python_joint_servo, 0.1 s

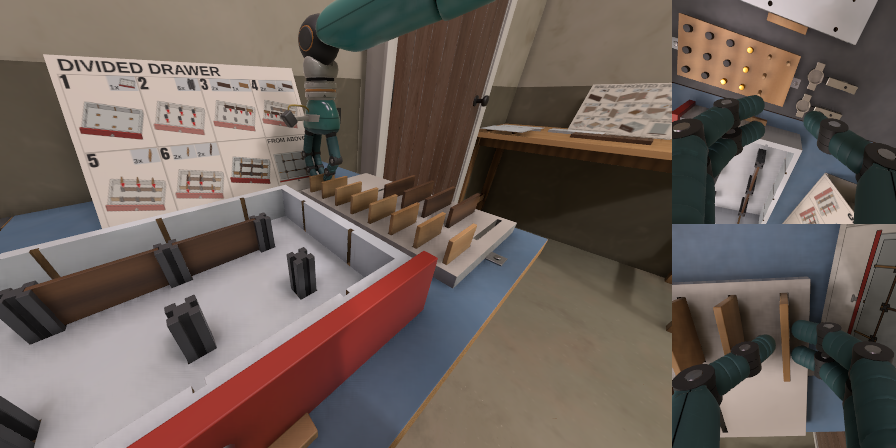R joints 93 44 -86 47 101 -80 12, 626 -268 35, -1 1 -100, 99 16 -1, 12, tips 0 -15 145, 12 14 146, -12 13 147. L joints 107 97 -81 110 -69 94 61, 393 366 234, 0 -1 -100, 91 41 0, 31, tips 0 25 145, 12 -23 147, -12 -23 147. Torso joints 473. Base. Head -30 30. Camera 186 -46 190, 75 -44 -50, -50 -86 0
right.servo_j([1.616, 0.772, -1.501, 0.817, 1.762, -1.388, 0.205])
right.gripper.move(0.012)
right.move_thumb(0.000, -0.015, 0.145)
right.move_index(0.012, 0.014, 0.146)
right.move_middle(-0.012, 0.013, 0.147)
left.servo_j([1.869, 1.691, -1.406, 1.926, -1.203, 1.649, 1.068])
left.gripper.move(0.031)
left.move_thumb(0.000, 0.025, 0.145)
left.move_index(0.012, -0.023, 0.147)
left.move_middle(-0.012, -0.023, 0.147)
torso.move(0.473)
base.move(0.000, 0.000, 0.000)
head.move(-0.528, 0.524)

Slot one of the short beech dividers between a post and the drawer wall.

right.servo_j([1.609, 0.765, -1.500, 0.811, 1.758, -1.379, 0.204])
right.gripper.move(0.005)
right.move_thumb(0.000, -0.011, 0.145)
right.move_index(0.012, 0.009, 0.146)
right.move_middle(-0.012, 0.009, 0.147)
left.move_index(0.012, -0.024, 0.147)
left.move_middle(-0.012, -0.024, 0.147)
head.move(-0.526, 0.524)
